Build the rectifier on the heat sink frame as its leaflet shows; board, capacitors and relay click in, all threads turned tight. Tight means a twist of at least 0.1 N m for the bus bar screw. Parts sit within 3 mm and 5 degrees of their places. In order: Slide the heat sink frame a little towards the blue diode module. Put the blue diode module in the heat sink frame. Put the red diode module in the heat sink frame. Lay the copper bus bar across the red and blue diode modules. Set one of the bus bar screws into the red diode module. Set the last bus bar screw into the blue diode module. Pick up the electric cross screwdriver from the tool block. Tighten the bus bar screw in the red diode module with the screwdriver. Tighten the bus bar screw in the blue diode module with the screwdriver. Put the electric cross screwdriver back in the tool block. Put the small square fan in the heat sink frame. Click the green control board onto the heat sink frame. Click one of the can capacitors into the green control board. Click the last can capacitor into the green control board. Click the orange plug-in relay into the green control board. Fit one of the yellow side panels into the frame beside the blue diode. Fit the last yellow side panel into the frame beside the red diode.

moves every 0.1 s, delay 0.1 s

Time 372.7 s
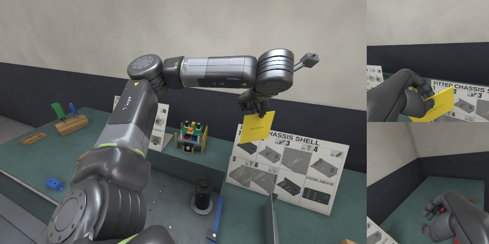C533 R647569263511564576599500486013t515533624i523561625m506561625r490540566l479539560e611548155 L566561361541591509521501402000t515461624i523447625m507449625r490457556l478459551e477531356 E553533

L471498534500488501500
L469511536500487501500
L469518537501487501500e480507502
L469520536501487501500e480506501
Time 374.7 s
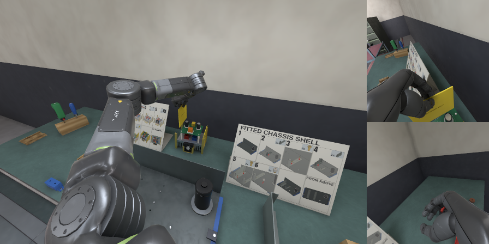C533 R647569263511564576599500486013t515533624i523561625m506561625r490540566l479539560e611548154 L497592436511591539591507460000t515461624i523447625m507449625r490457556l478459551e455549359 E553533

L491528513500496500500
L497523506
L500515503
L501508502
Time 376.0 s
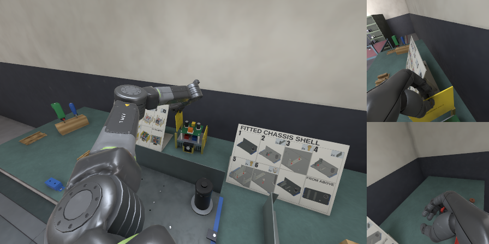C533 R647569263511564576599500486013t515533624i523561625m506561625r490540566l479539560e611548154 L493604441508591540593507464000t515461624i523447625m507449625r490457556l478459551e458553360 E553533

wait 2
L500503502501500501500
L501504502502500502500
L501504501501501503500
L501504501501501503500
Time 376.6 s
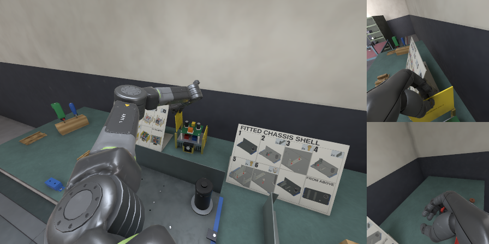C533 R647569263511564576599500486013t515533624i523561625m506561625r490540566l479539560e611548154 L493604441507591541593509464000t515461624i523447625m507449625r490457556l478459551e458553360 E553533

L500504502502501502500
L500504502502501502500
L501504502
L501503502
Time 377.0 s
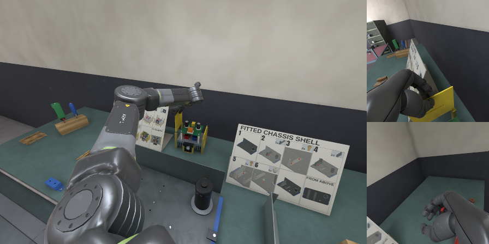C533 R647569263511564576599500486013t515533624i523561625m506561625r490540566l479539560e611548154 L493605440505590543592513463000t515461624i523447625m507449625r490457556l478459551e457554360 E553533

hold
hold
hold
L501502502499501500500
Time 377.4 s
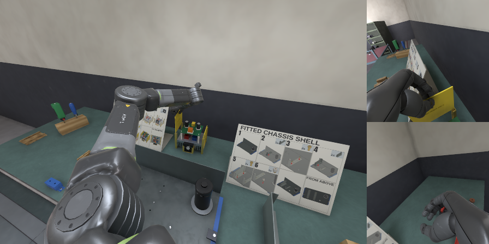C533 R647569263511564576599500486013t515533624i523561625m506561625r490540566l479539560e611548154 L493605440504590543592514463000t515461624i523447625m507449625r490457556l478459551e458554360 E553533

hold
L501503502
L501505502
L501508502
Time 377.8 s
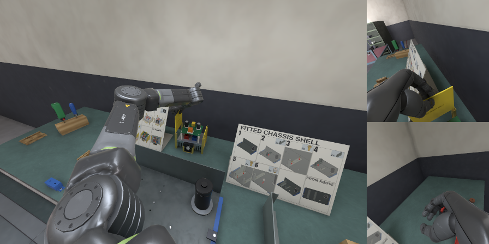C533 R647569263511564576599500486013t515533624i523561625m506561625r490540566l479539560e611548154 L493605440505590543592513462000t515461624i523447625m507449625r490457556l478459551e457554360 E553533

L500509502
L500509502
hold
L501504503
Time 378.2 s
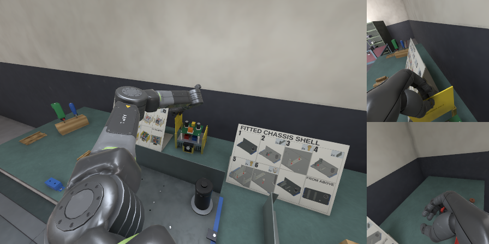C533 R647569263511564576599500486013t515533624i523561625m506561625r490540566l479539560e611548154 L493608440505590543592513462000t515461624i523447625m507449625r490457556l478459551e458554360 E553533

hold
hold
hold
L500514502500499498500
L500527502499498497500
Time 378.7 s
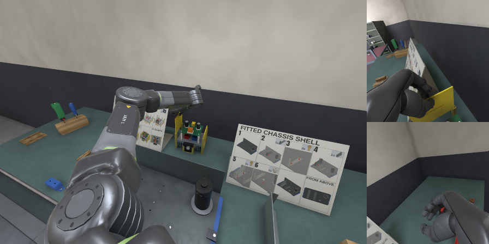C533 R647569263511564576599500486013t515533624i523561625m506561625r490540566l479539560e611548154 L493608440505590543592513462000t515461624i523447625m507449625r490457556l478459551e458555360 E553533

L500533503498498497500
L501533503498498496500
L500533502499497496500
L500532502499497496500
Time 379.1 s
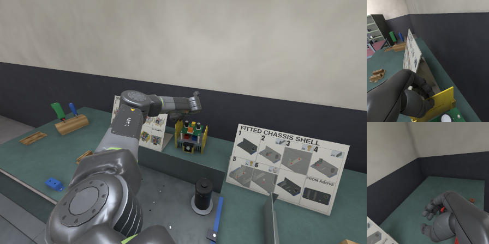C533 R647569263511564576599500486013t515533624i523561625m506561625r490540566l479539560e611548154 L493620440508591542593508465000t515461624i523447625m507449625r490457556l478459551e460559360 E553533

L500527502e500502500
L500519502
L500510502
hold
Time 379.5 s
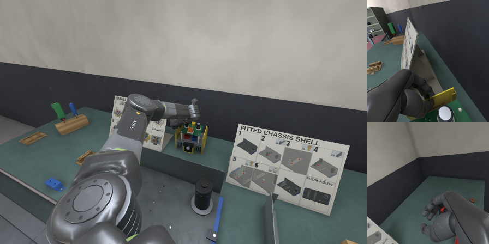C533 R647569263511564576599500486013t515533624i523561625m506561625r490540566l479539560e611548154 L493631440510591541594505467000t515461624i523447625m507449625r490457556l478459551e463562361 E553533

hold
Lt500491497i500503499m499506497
L501502502t499500500i500501500m500501500
Lt500501500i500499500m500499500
Lt500501500i499498500m500498500
Lt500501500i500497500m500498500
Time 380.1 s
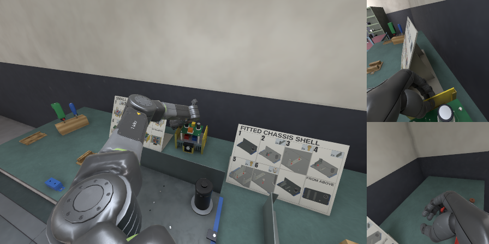C533 R647570263511564576599500486013t515533624i523561625m506561625r490540566l479539560e611548154 L493631440510591541594505467001t515463624i524447625m508448626r490457556l478459551e463562361 E553533

Lt500502500i500497500m500497500
Lt500505500i500495500m500492500r500501504l500500502
L500499502t500504500i500496500m499493499l500501503
L501486502500501500500t500502500i500497500m499496500r500502507l501502506
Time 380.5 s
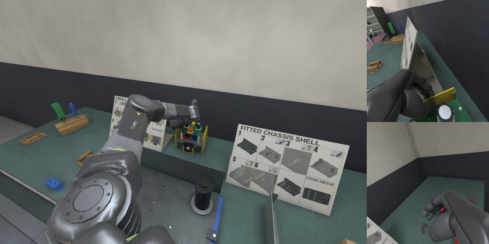C533 R647570263511564576599500486013t515533624i523561625m506561625r490540566l479539560e611548154 L493631440510591541594504467007t515465624i523443625m508443625r490457556l478459551e463562361 E553533

L503472500500502500500
L510467492500505498500i500499500r500499503l500500503
L519468483501510497500r500500502l500500502
L527473475502514496500r500500502
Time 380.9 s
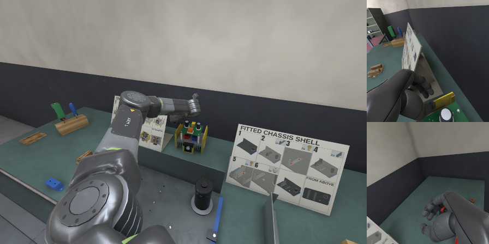C533 R647570263511564576599500486013t515533624i523561625m506561625r490540566l479539560e611548154 L495620438513590541593503463013t515467624i523440625m507439625r490459563l478461557e458558360 E553533

L532478471502516495500r500501502
L534480469502517494500l501500501
L534481469502517494500r500501501
L533482469502517495500
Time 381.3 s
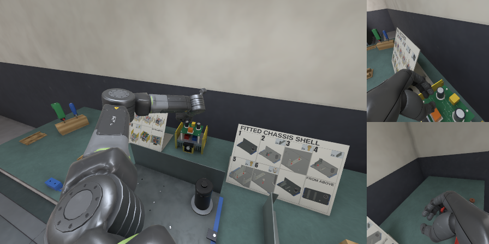C533 R647570263511564576599500486013t515533624i523561625m506561625r490540566l479539560e611548154 L509609425529587539582499443013t515467624i523439625m507439625r490459565l478461559e448555358 E553533

L534482469502518494500
L534481470502518494500
L534481469502518494500e494495497
L534481469502517494500e496494498
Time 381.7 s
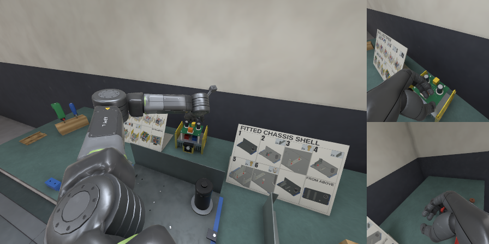C533 R647570263511564576599500486013t515533624i523561625m506561625r490540566l479539560e611548154 L524599410545583533564495423013t515467624i523439625m507439625r490460566l479461559e443555356 E553533

L534481469502517494500e500494499
L535481470502518495500
L534481470502518495500
L534480470502517494500
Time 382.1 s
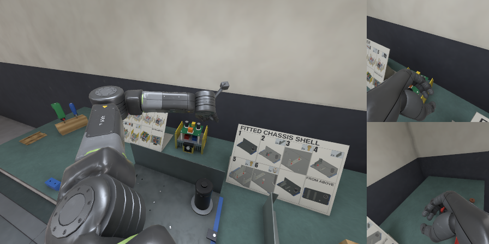C533 R647570263511564576599500486013t515533624i523561625m506561625r490540566l479539560e611548154 L539590395559577522541494409013t515467624i523439625m507439625r490460566l479461559e443552356 E553533

L535480470503517494500
L535481470503518494500
L534481470502518494500
L534480470502518494500e513487501
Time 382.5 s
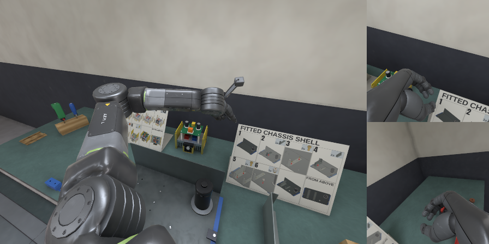C533 R647570263511564576599500486013t515533624i523561625m506561625r490540566l479539560e611548155 L555580381570571508516496401013t515467624i523439625m507439625r490460566l479461559e447550357 E553533

L533481471502517495500e514488502
L529484475502514495500e514491502
L522489482501511496500
L511495492500506498500
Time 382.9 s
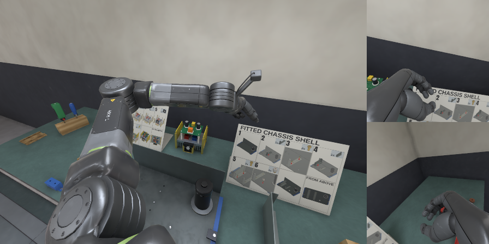C533 R647569263511564576599500486013t515533624i523561625m506561625r490540566l479539560e611548155 L569571367575566493491499400013t515467624i523439625m507439625r490460566l479461559e453546358 E553533

hold
L501502503
hold
hold
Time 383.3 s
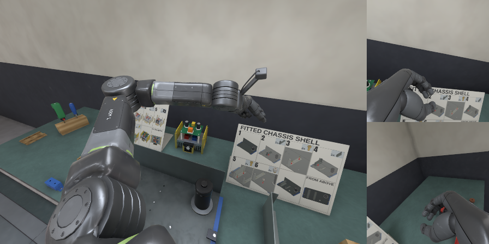C533 R647569263511564576599500486013t515533624i523561625m506561625r490540566l479539560e611548155 L572569364576564489486500401013t515467624i523439625m507439625r490460566l479461559e454546358 E553533

L500502502
hold
hold
hold
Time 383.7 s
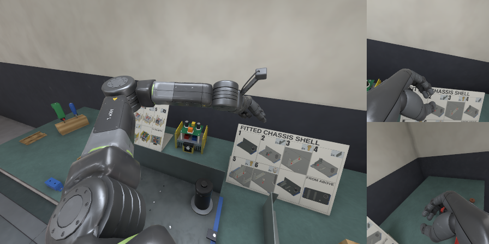C533 R647569263511564576599500486013t515533624i523561625m506561625r490540566l479539560e611548155 L572569364576564489486500401013t515467624i523439625m507439625r490460566l479461559e454546358 E553533

hold
hold
hold
hold
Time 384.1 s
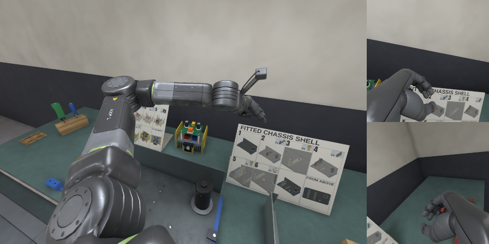C533 R647569263511564576599500486013t515533624i523561625m506561625r490540566l479539560e611548155 L572569364576564489486500401013t515467624i523439625m507439625r490460566l479461559e454546358 E553533

done
